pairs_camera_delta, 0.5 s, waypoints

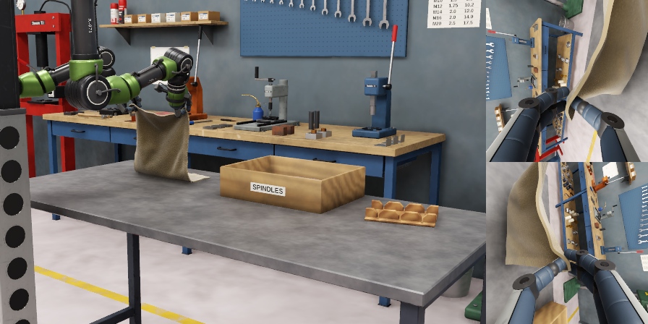R -206 -186 2143, 11 32 94, 31 -91 27, 0, tips 0 -7 145, 12 4 147, -12 5 148. L -403 -211 2285, 50 40 77, -31 91 -27, 0, tips 0 10 145, 12 -5 148, -12 -5 148. Base. Camera 458, 0 -99 -17

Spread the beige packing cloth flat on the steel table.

R: position x=-33 y=+69 z=-36 rotation rx=-0.9 ry=+0.1 rz=+0.3 grip=+1 thumb thumb_x=+0 thumb_y=+24 thumb_z=-13 index index_x=+0 index_y=-19 index_z=-10 middle middle_x=+0 middle_y=-21 middle_z=-11 | L: position x=-33 y=+69 z=-35 rotation rx=-3.4 ry=-0.5 rz=+2.5 thumb thumb_x=+0 thumb_y=-23 thumb_z=-12 index index_x=+0 index_y=+20 index_z=-10 middle middle_x=+0 middle_y=+20 middle_z=-10 | base forward=+0 left=+1 turn_left=+0.0
